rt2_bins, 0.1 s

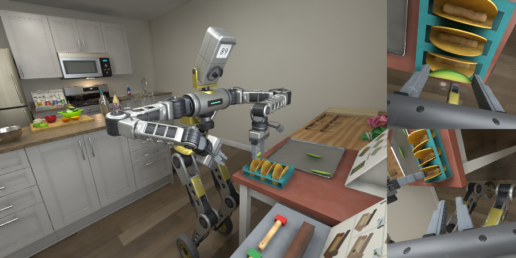R 334 -206 118, 2 74 -67, -2 -67 -74, 17. L 379 -1 90, 0 0 -100, 10 -100 0, 75. Base. Camera 785 -723 468, -74 61 -29, 65 76 -6

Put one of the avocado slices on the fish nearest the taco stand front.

0 128 128 128 128 128 128 215 129 127 122 128 128 128 83 128 128 128
